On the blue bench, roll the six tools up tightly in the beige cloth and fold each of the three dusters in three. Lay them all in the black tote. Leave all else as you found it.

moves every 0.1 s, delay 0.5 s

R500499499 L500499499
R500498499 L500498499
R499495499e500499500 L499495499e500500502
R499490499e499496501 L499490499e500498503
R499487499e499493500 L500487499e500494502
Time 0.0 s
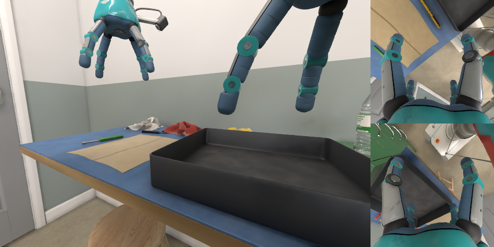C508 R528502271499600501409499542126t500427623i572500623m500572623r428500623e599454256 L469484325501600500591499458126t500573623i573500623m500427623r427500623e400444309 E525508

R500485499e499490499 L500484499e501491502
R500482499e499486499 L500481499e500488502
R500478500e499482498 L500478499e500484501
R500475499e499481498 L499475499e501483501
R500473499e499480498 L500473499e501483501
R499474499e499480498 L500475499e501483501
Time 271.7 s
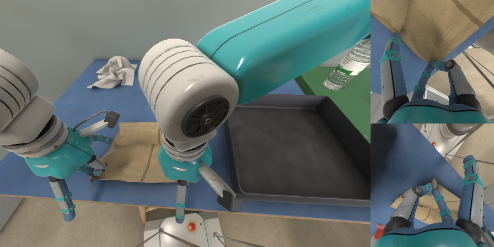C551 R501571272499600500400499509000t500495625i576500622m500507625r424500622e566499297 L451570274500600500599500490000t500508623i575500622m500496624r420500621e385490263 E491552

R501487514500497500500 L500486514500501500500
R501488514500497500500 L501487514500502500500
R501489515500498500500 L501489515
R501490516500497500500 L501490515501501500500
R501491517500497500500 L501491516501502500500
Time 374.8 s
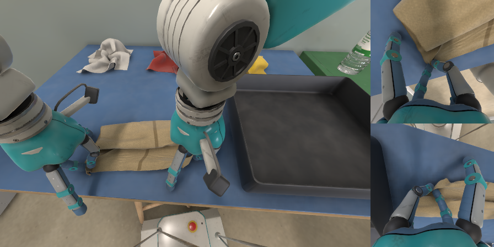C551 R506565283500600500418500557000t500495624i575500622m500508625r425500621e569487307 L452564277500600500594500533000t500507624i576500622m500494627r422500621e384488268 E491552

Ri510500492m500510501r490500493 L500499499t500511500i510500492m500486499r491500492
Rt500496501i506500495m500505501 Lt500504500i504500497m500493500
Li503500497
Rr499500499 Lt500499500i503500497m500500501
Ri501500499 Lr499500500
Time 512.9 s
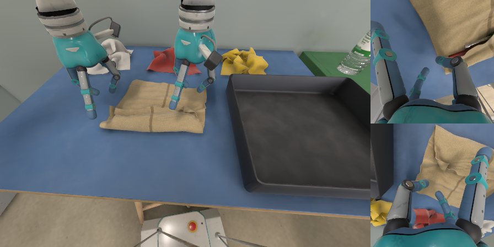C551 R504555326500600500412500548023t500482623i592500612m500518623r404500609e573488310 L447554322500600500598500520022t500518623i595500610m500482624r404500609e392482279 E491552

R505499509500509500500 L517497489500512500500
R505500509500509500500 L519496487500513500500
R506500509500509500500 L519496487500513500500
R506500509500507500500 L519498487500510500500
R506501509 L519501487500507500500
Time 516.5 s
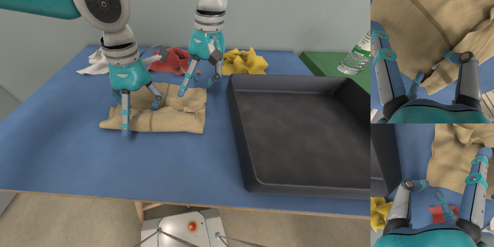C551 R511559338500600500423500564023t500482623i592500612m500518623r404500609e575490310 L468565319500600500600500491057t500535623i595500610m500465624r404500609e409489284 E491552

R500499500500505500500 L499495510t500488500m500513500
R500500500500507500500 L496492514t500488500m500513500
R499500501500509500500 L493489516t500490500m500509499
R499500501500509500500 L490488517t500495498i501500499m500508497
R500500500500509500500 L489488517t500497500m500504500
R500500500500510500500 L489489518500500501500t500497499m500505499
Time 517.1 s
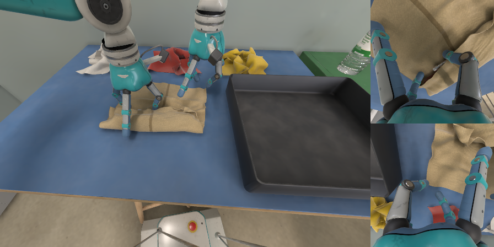C551 R514559336500600500427500568024t500481623i592500612m500518623r404500609e578489306 L471564319500600500599500489045t500529623i595500610m500471624r404500609e412488283 E491552

R500500501500510500500 L490491518t500492497i499500501m500510496r502500502
R500500501500510500500e499499501 L491496519t500499500i501500499m500501500r500500499
R499500500501510500500 L491500520t500496498i500500499m500507497r501500501
R499500500501509500500 L491501520t500503502i502500498m500496502r499500499
R500502500500509500500 L492500520t500499500i502500499m500503499
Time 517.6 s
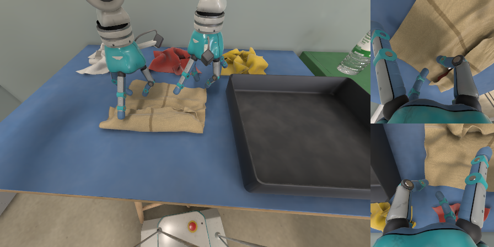C551 R511560339500600500437500578024t500481623i592500612m500519623r404500609e575491309 L463559330500600500600500491025t500520623i595500610m500481623r404500609e410485286 E491552

R500502501500509500500 L492500519t500502502i503500497m500495503
R500502500500508500500 L493501517m500496502r497500498
R500501500500506500500 L494500513
R500500500500504500500 L497500508
L499499504r499500499
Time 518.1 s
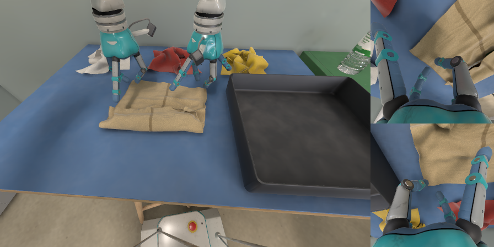C551 R511561340500600500453500588024t500481623i592500612m500519623r404500609e574491309 L458558341500600499600500491016t500516622i593500611m500486621r406500610e415485287 E491552

hold
R500499499500500500500
hold
L499499499
R500500499 L500500498
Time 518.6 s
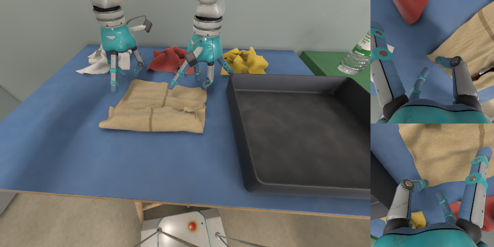C551 R511562340500600500463500593024t500481623i592500612m500519623r404500609e573492309 L455559348500600500600500491021t500517623i596500609m500483623r404500608e421485288 E491552

R500501498 L501502498
R500503498 L501505498
R501504499 L501506497
R501504499 L501506497
R500504499 L501506498
R500504499 L501506499
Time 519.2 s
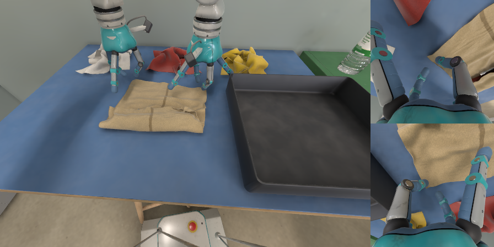C551 R511563340500600500464500593024t500481623i592500612m500519623r404500609e573493309 L455560348500600500600500491021t500517623i596500608m500482623r403500608e421486288 E491552

R500504499 L500506499
R500502499 L500504499
R500501499 L500502499
Lt500501500
L499501499
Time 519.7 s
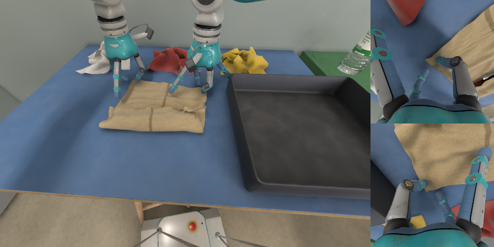C551 R511566340500600500463500593024t500481623i592500612m500519623r404500609e573494308 L455565348500600500600500491021t500517623i596500608m500482623r403500608e422488288 E491552

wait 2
Rt500504500i504500496m500495500 Lt500497501m500505500
hold
Rt500504500 Lt500496501
Rt500504500m500495500 Lt500496500m500505500
Rt500504500m500495500 Lt500496500m500505500
Rm500495500 Lt500496500m500505500
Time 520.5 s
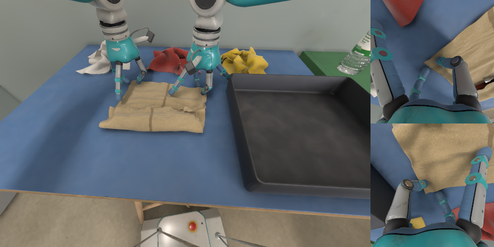C551 R514566337500600500465500594024t500482623i592500612m500519623r404500609e575494305 L459565346500600500599500489021t500517622i596500608m500483623r403500608e425488286 E491552

Rt500504501m500495500 Lt500496501m500505500
Rm500495500 Lt500496501m500506500
Rt500504500m500495500 Lt500495500m500506499
Rt500504500m500495500 Lt500494499m500508501
Rt500504500m500494501 Lt500499499m500508501
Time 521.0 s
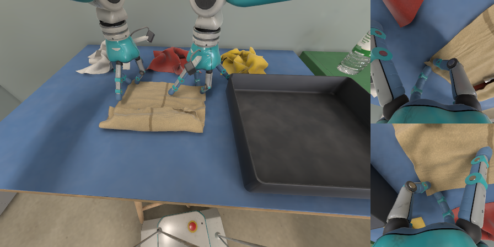C551 R514566337500600500465500594009t500489622i592500612m500511623r404500609e575494305 L458565346500600500599500489006t500510623i596500608m500490623r403500608e425488286 E491552

R501501500t500505500m500493502 Lt500496498m500508499
Rt500502499m500492500 Lt500490495i498500502m500511491r502500502
Rt500510495i503500497m500488494r501500501 Lt500486492i496500503m500517485r505500504
Rt500517490i501500499m500480488r503500503 Lt500484490i495500504m500521482r505500504
Rt500521488i498500502m500475483r506500505 Li495500504r505500504
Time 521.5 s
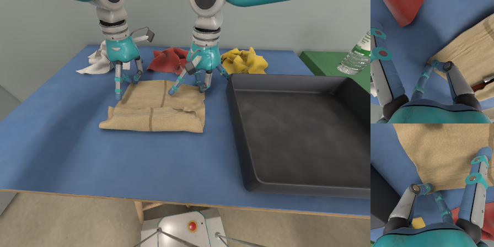C551 R514566337500600500465500594000t500493623i592500612m500507624r404500609e575494305 L458564346500600500599500489000t500507625i596500608m500494626r403500608e425488286 E491552

Ri496500503r507500505 Li495500504m500522484r505500504
Ri496500503r506500504 Lt500487492i495500504r505500504
Ri496500503r505500504 Li494500504r506500504
Ri496500502r506500504 Li494500504r506500504
Ri498500502 Li494500503r506500504
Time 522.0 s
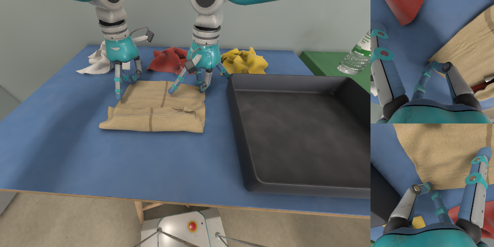C551 R514565338500600500465500594000t500491625i591500613m500503626r405500610e575494305 L458565346500600500599500490000t500503622i592500612m500496624r408500612e425488286 E491552

Ri498500501 Li494500503r506500503
Ri496500502m500475484r505500503 Li494500503
Ri496500502r505500502 Li495500503r503500502
Ri496500502r504500502 Li496500502r504500502
Ri496500502r503500501 Li497500502
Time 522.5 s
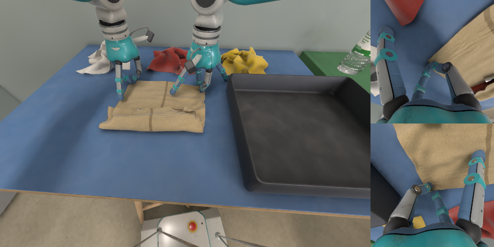C551 R514565338500600501465499594000t500492625i584500618m500503626r416500618e575494305 L458565346500600500599500490000t500503622i584500618m500495624r416500618e425488286 E491552

Ri496500502r503500501 Lr501500501
Lr501500500
Ri497500501r502500501
Lr499500499
Lr501500500
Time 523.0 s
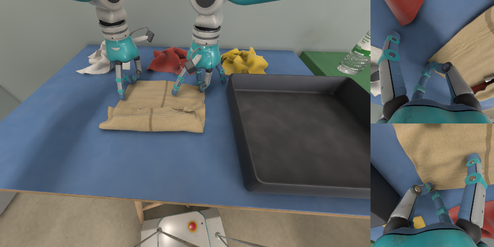C551 R514565338500600501465499594000t500492625i580500620m500503626r421500620e575494305 L458565346500600500599500490000t500503622i577500621m500495624r422500621e425488286 E491552

hold
R502501499 L501500498
R502498499 L501497498
R501494499 L500492498
R500488499500499500500 L499486497
R500484499500498500500 L500483496
R500483500500497500500 L500483497
R500484500500494500500 L500484496
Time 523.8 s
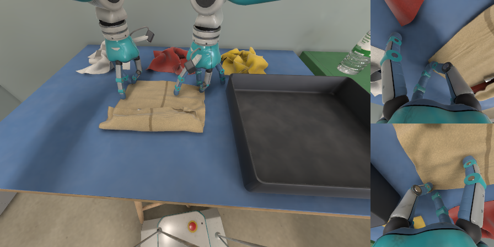C551 R514565338500600500465500593000t500492625i575500622m500503626r425500622e575493305 L458565346500600500599500489000t500502622i576500622m500495624r425500622e425488286 E491552

R500484499500492500500 L499484495t500489493m500521486
R499484497500491500500 L499484494i500500499r499500500
R499484496500490500500 L500484494i501500499
R500485494500490500500 L500484493t500491495i498500500m500517489r502500501
R500486493500490500500 L499485492t500498499i497500501m500507496r504500501
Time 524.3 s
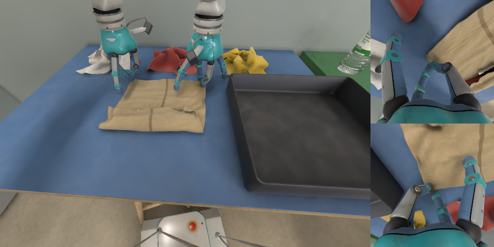C551 R514559338500600500461500592000t500492625i575500622m500503626r425500622e577490306 L458557344500600500599500489000t500502622i576500622m500495624r425500622e419483287 E491552

R499487492500491500500e503491502 L500487491t500499499i503500499m500506496r497500498
R499488492500493500500 L500488492t500499498i509500496m500505496r491500496
R500490493500494500500 L499489493i511500495m500506496r489500494
R500492495500495500500 L499492494i508500495r492500496
R500495497500497500500 L500494496
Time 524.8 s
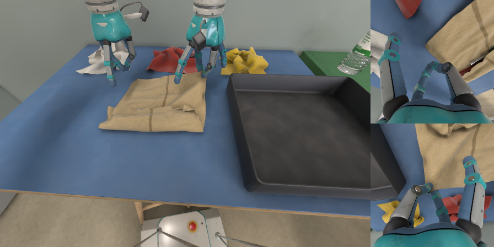C551 R511552338500600500444500583000t500493625i575500622m500503626r425500622e576487310 L455550343500600500600500491000t500503623i575500622m500495625r425500622e411479288 E491552

hold
Li502500499r499500499
hold
hold
R500498499
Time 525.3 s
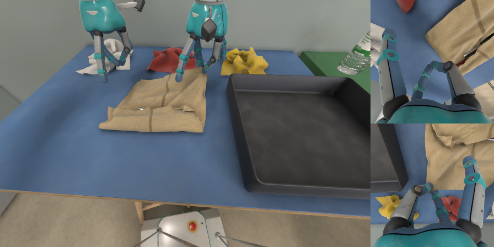C551 R510547335500600500434500575000t500493625i575500622m500503626r425500622e577484311 L454545340500600500600500491000t500504622i584500617m500494624r416500617e407477287 E491552

L501500500t500501499i501500500m500503497r499500499
L503503502500501500500t500509501i504500497m500494499r495500497
L505506503500502500500t500517501i508500494m500485500r493500495
L506509505500502500500t500518501i505500496m500482501r492500494
L507511506501502500500t500511500m500486501r494500495
L507511506501502500500i503500497m500493500
L507511505500502500500t500501500i503500497
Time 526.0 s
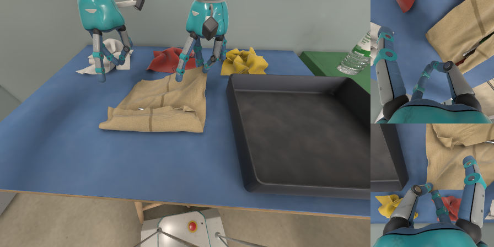C551 R510547335500600500434500575000t500493625i575500622m500503626r425500622e577484311 L455545340500600500600500490000t500505622i588500615m500494623r414500616e408477287 E491552

L507512505i503500497
L506513504500501500500t500499500i502500498
L504513502
L503513501m500501500
L503514500t500499501i502500498
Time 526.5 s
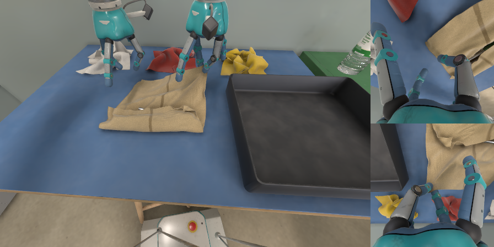C551 R510547335500600500434500575000t500493625i575500622m500503626r425500622e577484311 L458552343500600500599500487032t500523623i593500611m500478623r405500609e416481288 E491552

L502514500i502500498
L501512500i502500498
L500509499
L501507499
L500504499
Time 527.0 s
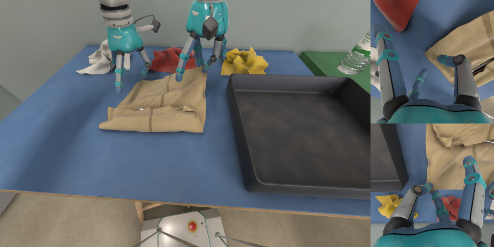C551 R510547335500600500434500575000t500493625i575500622m500503626r425500622e577484311 L461560345500600500599500485031t500522623i592500612m500477623r404500609e422486288 E491552

Lt500501500
hold
hold
hold
Lt500496500i506500495m500505500
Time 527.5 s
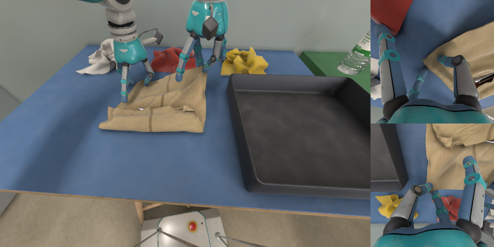C551 R510547335500600500434500575000t500493625i575500622m500503626r425500622e577484311 L461566346500600500599500485029t500520623i590500614m500478623r404500609e425489288 E491552

hold
Lm500505500
Lt500496500m500505500
Lm500505500
Lt500496500m500505500
L499501499t500496500m500505500
Lt500496500m500505500
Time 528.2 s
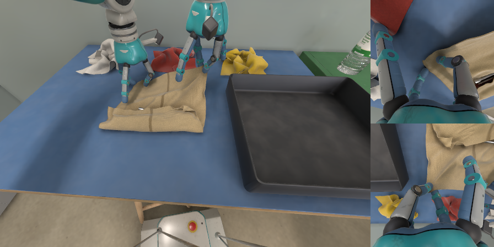C551 R513546333500600500435500576000t500493625i575500622m500503626r425500622e580483308 L464565344500600500599500484023t500518623i594500610m500481623r404500609e427488286 E491552

Lt500501500m500505500
Lm500506500
Lm500506500
Lm500506500
Lm500507502
